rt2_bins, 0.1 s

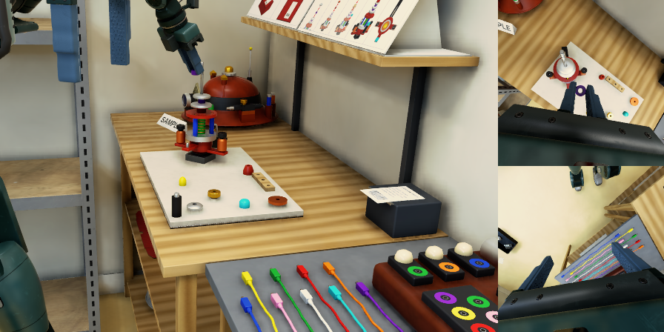R 381 -169 1176, 0 0 -100, 0 100 0, 110. L 251 640 1041, 29 40 -87, 81 -58 0, 19. Base. Camera 659 -739 1273, -18 93 -32, 98 20 4

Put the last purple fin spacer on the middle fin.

0 128 128 128 128 128 128 0 126 137 137 129 127 139 229 128 128 128
